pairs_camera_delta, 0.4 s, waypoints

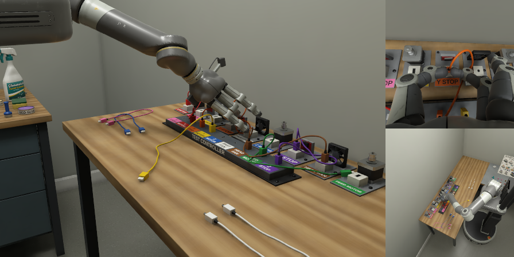R 121 -46 1162, 64 59 49, 46 21 -86, 4, tips 0 -16 158, 30 94 176, 0 11 161, -30 95 177. Base. Camera 378, -1 -95 -31

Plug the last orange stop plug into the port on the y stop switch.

position x=+0 y=+2 z=+1 grip=-4 thumb thumb_x=+0 thumb_y=+6 thumb_z=-4 index index_x=+0 index_y=+0 index_z=+0 middle middle_x=+0 middle_y=-11 middle_z=-6 ring ring_x=+0 ring_y=+0 ring_z=+0 | base forward=+0 left=+0 turn_left=+0.0
